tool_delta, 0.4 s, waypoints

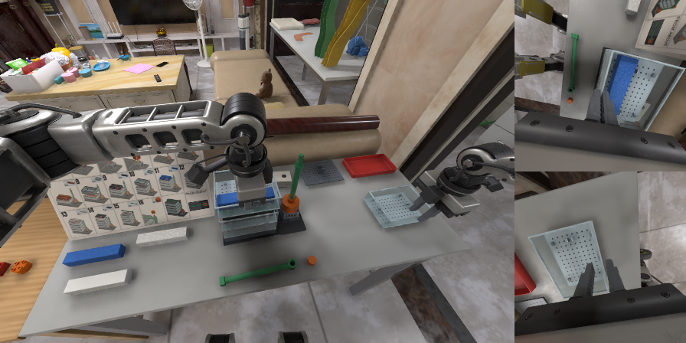R 458 476 278, 0 100 0, 18 0 -98, 22. L -19 359 235, 0 100 1, -18 -1 98, 3. Base. Camera 1313, 0 74 67, 100 0 0

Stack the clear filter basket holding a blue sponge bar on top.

R500500500 L501501503499501499497 B500500500
